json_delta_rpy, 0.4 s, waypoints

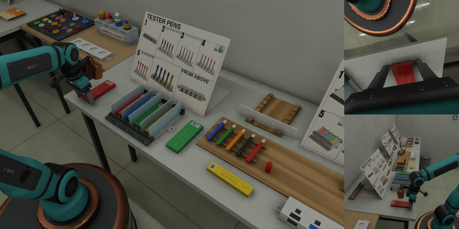R 303 196 16, 10 3 -99, -29 96 0, 74. Base. Camera 155 -769 734, 37 63 -68, 84 -54 -5

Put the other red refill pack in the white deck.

{"arm": {"position": {"x": -0.7, "y": 0.2, "z": 0.0}, "grip": 0.15}, "base": {"forward": -0.1, "left": 0.2, "turn_left": 0.0}}
